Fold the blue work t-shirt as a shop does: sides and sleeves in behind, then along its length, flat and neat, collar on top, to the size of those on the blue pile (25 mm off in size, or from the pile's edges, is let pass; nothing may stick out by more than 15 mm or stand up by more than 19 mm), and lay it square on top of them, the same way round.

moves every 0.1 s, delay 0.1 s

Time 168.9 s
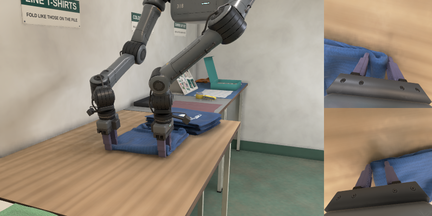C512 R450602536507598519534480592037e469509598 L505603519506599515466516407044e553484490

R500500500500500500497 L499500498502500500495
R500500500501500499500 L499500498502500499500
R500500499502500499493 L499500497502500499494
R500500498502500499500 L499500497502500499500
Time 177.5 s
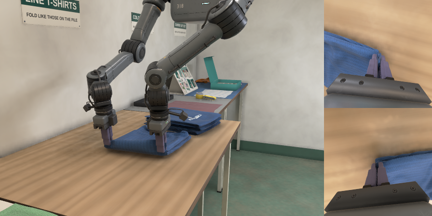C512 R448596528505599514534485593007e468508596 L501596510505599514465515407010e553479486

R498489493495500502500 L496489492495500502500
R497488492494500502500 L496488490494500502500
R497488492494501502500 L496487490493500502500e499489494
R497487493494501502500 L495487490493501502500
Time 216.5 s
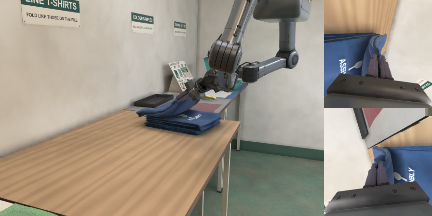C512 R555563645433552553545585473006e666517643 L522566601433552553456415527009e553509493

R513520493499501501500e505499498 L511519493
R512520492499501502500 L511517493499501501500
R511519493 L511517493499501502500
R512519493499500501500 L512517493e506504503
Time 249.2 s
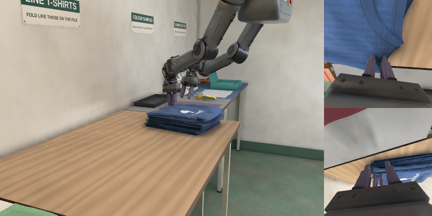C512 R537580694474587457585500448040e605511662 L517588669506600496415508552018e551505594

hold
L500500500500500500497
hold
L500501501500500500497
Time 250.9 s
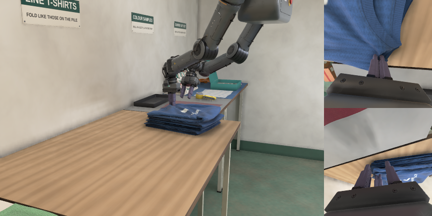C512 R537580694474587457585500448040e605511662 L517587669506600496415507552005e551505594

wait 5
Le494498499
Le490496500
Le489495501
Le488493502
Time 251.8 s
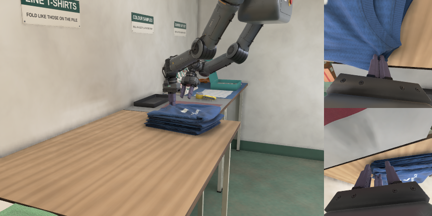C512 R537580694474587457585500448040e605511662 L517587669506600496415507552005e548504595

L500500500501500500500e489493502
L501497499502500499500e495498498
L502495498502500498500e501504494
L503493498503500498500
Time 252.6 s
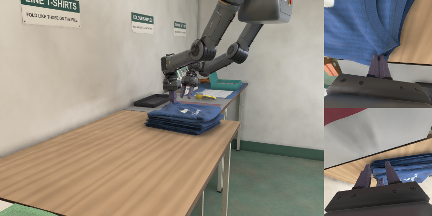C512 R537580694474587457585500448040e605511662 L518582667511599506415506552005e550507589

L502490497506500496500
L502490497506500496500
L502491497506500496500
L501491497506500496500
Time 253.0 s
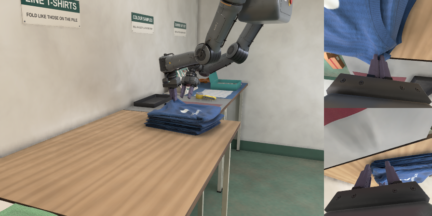C512 R537580694474587457585500448040e605511662 L519577666517597516415507553005e554510587

L501492497506500496500
L500494498505500497500
L500496498504500497500e501500501
L500496499504500498500e498499500
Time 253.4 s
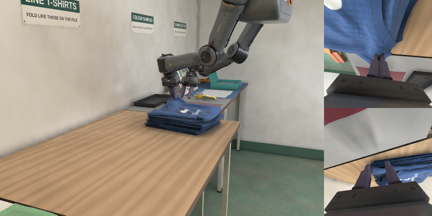C512 R537580694474587457585500448040e605511662 L520574665522595523416507553005e557510588

L500497499503501498500e497499500
hold
hold
hold
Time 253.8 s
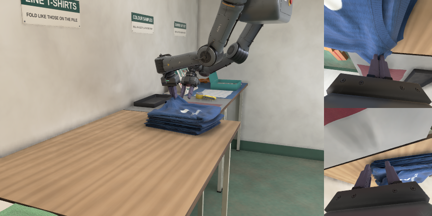C512 R537580694474587457585500448040e605511662 L520574664524594526416507554005e556510588

hold
hold
R499502498
R498505495
R497507494
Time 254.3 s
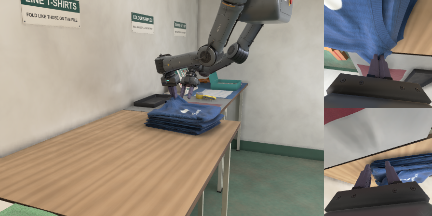C512 R536581693474587457585500448040e606512662 L520574664524594526416507554005e556510588

R496507494
R496507493
R495508491
R495508491
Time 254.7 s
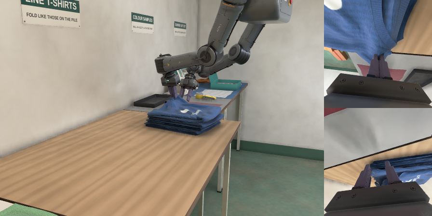C512 R534584689474587457585500448040e608513663 L520574664524594526416507554005e556510588

R495508491
R495508491
R494507490
R494505490
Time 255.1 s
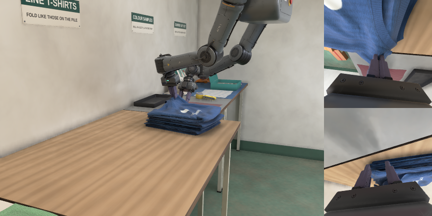C512 R532588685474587457586500448040e610513663 L520574664524594526416507554005e556510588

R494503490
R494502491
R494502491
R495501491
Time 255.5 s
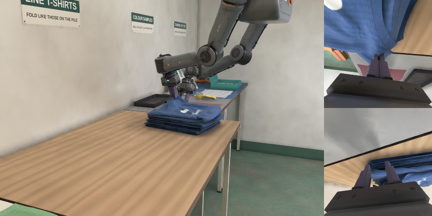C512 R529589681474587457585500448040e610513662 L520574664524594526416507554005e556510588

R495500491
R495497492
R496495493
R496496493e499500501
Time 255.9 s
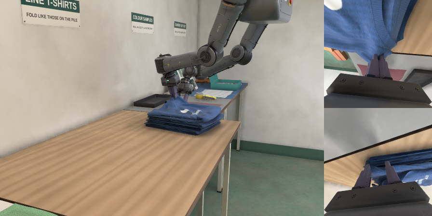C512 R527588677474587457585500448040e610513660 L520574664524594526416507554005e556510588

R496497493e500500504
R496498495
R496499493
R496500493
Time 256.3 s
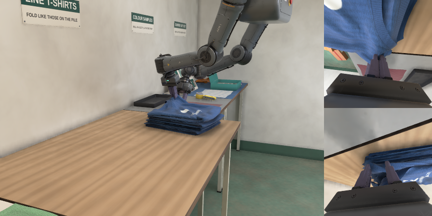C512 R525587675474587457585500448040e610513661 L520574665524594526416507554005e556510588

R496500494
R496500494
R496500494
R497500495e500500504
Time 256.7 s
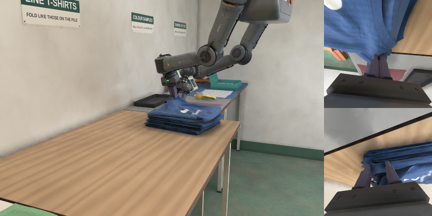C512 R524587672474587457585500448040e610513660 L520574665524594526416507554005e556510588

R497499496e500500506
R498500497
R498500496
R498500496
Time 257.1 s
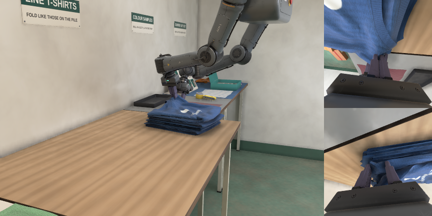C512 R523587670474587457585500448040e610513661 L520574664524594526416507554005e556510588

R498500497
hold
hold
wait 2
R501496501
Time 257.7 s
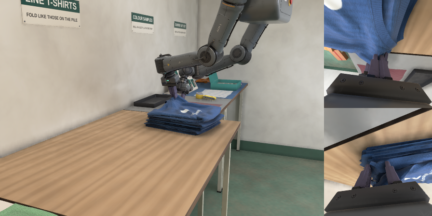C512 R522587669474587457585500448040e610513661 L520574664524594526416507554005e556510588

R501493502
R502491504
R503490506e498499502
R505491509
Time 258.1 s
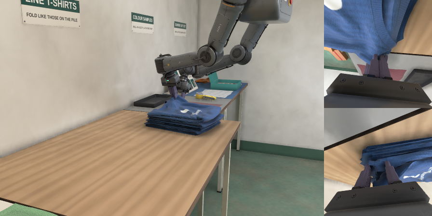C512 R523584670474587457585500448040e609513660 L520574664524594526416507554005e556510588

R507491512
R508493512
R508495513
R508496513
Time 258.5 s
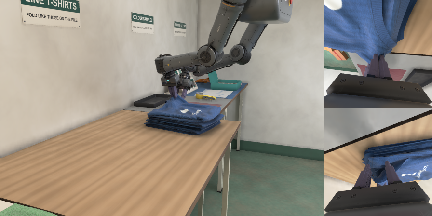C512 R526580675474587457585500448040e609513661 L520574664524594526416507554005e556510588

R508497511
R507499508
R505500506
R503500504
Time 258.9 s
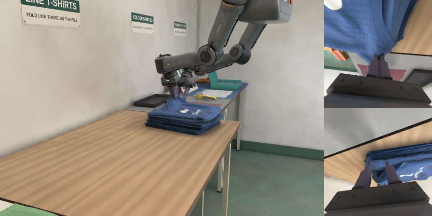C512 R529579680474587457585500448040e608513662 L520574664524594526416507554005e556510588

hold
R500500500
hold
hold
R504498498501500499500
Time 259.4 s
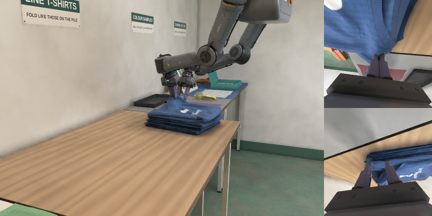C512 R530579681474587457585500448040e608513662 L520574664524594526416507554005e556510588

R507497497e503501496 L500500500499500501500
R505498498e506502508
Re508502519
R500500501e510502523
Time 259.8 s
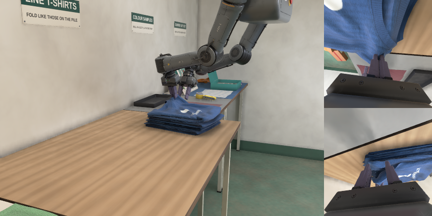C512 R532578680475587458585500448040e610513665 L520574664523594525416507554005e556510587

R500500500500500500500e511501524
Re511499525
Re510498525
R500500500e509497525
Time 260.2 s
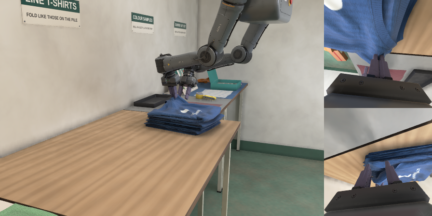C512 R532578680475588459585500448040e615513676 L520574664523594525416507554005e556510587

Re509496525
Re508494525
Re507493525
Re506492525
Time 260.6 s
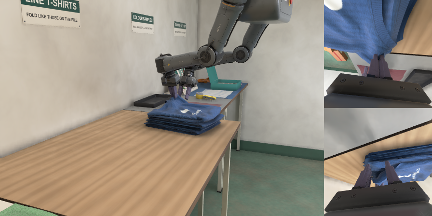C512 R532578680475588459585500448040e619511687 L520574664523594525416506554005e556510587

Re505491524
Re504490524
Re503488524
Re501487523
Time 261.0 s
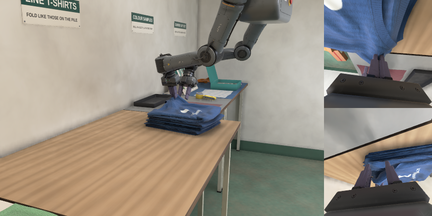C512 R532578680475587459585500448040e621506697 L520574664523594525416506554005e556510587

Re500486522
Re499485522
R503498499501500500497e502488517
R509497497502500499497e508496509
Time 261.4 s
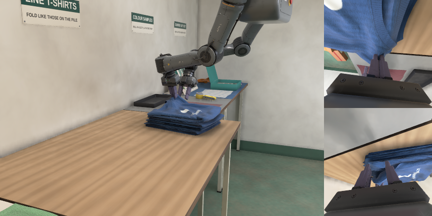C512 R532578680475587459585500448040e621501705 L520574664523594525416506554005e556510587

R515496494502500498500 L500501500499500501500
R517494493503500498500 L500502501498500501500
R517493493504500498500 L499501502498500501500
R518494492504500497500 L499502502498500501500
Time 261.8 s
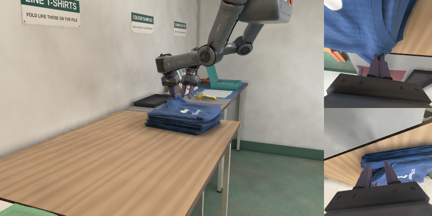C512 R538576677477590463585500448037e627501708 L520574665522595523416507554005e555510588

R520495491504500497497 L500503501498500501500
R521496491504499497500 L500503501498500502500
R521498490505499497500 L500503502497500502500
R520499489505500497500 L500504503496500503500
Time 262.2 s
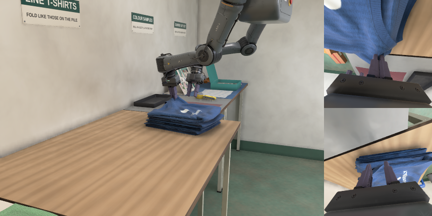C512 R547574673481593469586500448034e633502709 L520575665520596520416507554005e554510588

R519500486505500496496e505499502 L500506504495500503500
R518500482506500496500e500498502 L501507505494500503500
R516500479506500497500e495497503 L500507506494500504500
R515501476505500496500e489495504 L500508505495500504500
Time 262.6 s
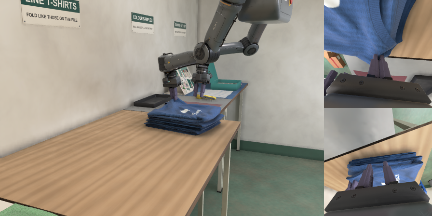C512 R555573666486596477585500448030e633501709 L520578668516598512416507553005e551507589

R513501474505500496497e482494503 L501509503495500503500
R511501473506500497500e477494501 L500508503495500503500
R511501473505500497500e475495498 L500507503495500503500
R510501474505500496500e474497494 L501507502496500503500
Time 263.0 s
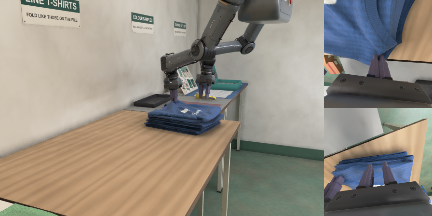C512 R561574655491599486585501448027e624499710 L520582669511599504415507552005e548505592

R509502477505500496496e473498491 L501506501498500502500
R508502478504500497500e474498491 L500506500498500501500
R508502481504500497500e475497491 L500505500498500501500
R506503483504499497500e476496490 L501504502499500501500
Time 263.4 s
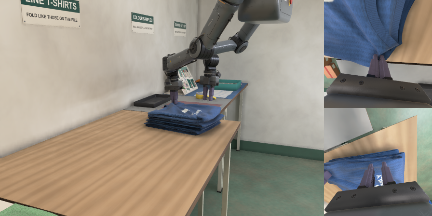C512 R565575645495600493585500448023e613497706 L520585669508600499415507552005e547504594

R505505484504499498497e477495490 L501504501499500501500
R505507486503500498500e479495491 L501504500499500501500
R504506489502500498500e482495491 L501504500499500501500
R503504491502500498500e485496492
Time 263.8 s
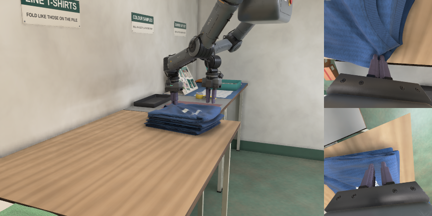C512 R568577638499600498586500448020e604495702 L520586670506600498415507552005e546503595

R502503494e490498494 L501502500499500500500
hold
hold
R500500499500500500500
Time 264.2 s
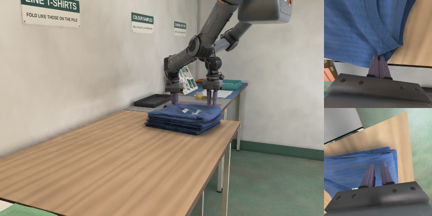C512 R568578636500600500586500448020e601495700 L520587670506600496415507552005e546502595

R500500499
R500502500
R499504501e497497501
R499507501e495495501
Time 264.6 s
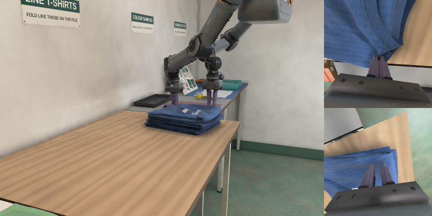C512 R568579636500600500585500448020e601494700 L520587670506600496415507552005e546502595

R498509501e495496501
R499511501e497498500
R500512501
R500510500
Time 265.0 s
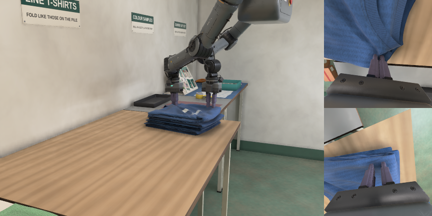C512 R567583637500600500586500448020e599494700 L520587670506600496415507552005e546502595

R501508499
R502506499
R502503499
R503500499
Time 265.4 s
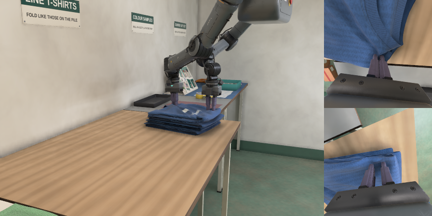C512 R568587636500600500586500448020e600494699 L520587670506600496415507552005e546502595

R503500498
R504500498
R504500498
R505501498
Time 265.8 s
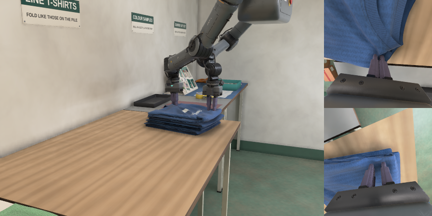C512 R569586636500600500586500448020e600495700 L520587670506600496415507552005e546502595

R504501498
R504500498
hold
R503501499 L500501500500500500510
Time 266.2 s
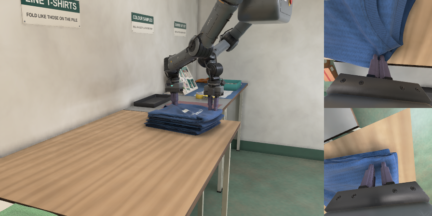C512 R570586635500600500586500448020e601495699 L520587670506600496415507552005e546502595

L499501501500500500507
L498502501500500500511
L498502501
L498502501500500500512
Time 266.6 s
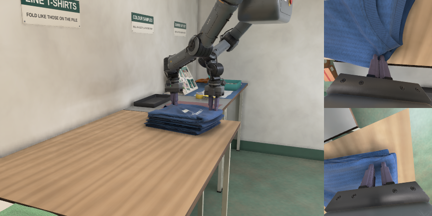C512 R571586635500600500586500448020e601495699 L520587670506600496415507552012e545501596

L499502501
L499502501500500500505
L498501501
L499501501500500500505
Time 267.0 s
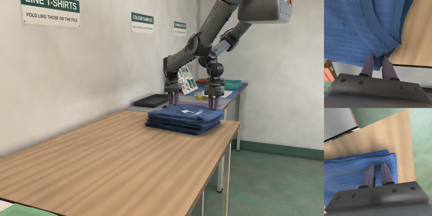C512 R571586635500600500586500448020e601495699 L519588671506600496415507551026e545500597

L498501501
L499501500500500500504
L499501500
L499501500
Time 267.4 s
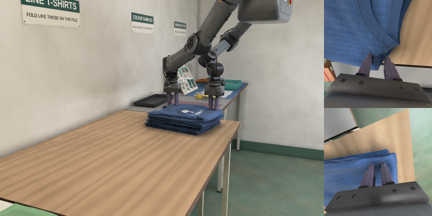C512 R571586635500600500586500448020e601495699 L518588671506600496415507552035e544499598

hold
hold
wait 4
R500498500 L500498500
R500495500 L500495500501500501500
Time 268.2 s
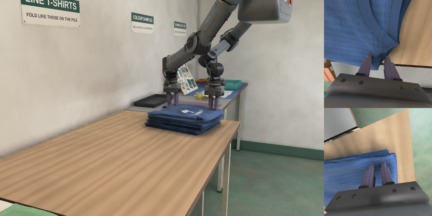C512 R571586635500600500586500448020e601495699 L518588671506600496415507551035e544499598

R500493500 L500493500
R500490500 L501492500501501501500
R499488500e491491502 L500489501501500502500
R500486500e485486503 L501488500501500502497
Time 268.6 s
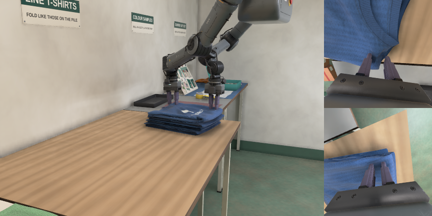C512 R571583635500600500586500448020e601495700 L518585671505600498415506552035e545501596

R500485499e484484503 L501488499501500502500
R502485498e484483503 L500489498
R503485497e483483501 L500490498501500501497
R503486497e484483500 L500491498501500502497
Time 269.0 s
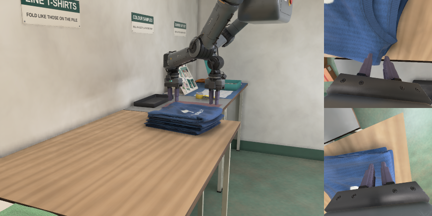C512 R571576634500600500585500448020e592486702 L518579671502600499414502552032e547504593

R503488497e487486499 L501494498
R502491498e490489499 L501495499500500501497
R501495499
L500499499500500500497
